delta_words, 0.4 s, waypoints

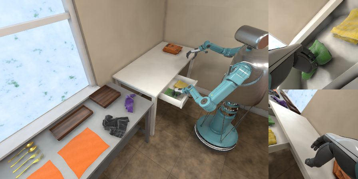R 632 818 1502, -24 97 5, -95 -25 19, 44, tips 15 18 125, 21 76 125, 4 77 125. L 400 1045 1101, -16 98 12, 78 20 -60, 3, tips 17 -41 122, 23 -60 125, 4 -59 124. Base. Camera 1759, -3 65 76, 100 4 0

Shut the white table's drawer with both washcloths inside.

R right 0 close 1t500500500i500500500m500500500 L left 2 up 11 away 2 tipnear 1 tipright 1 close 3t503467482i496526488m501513494 B500500500
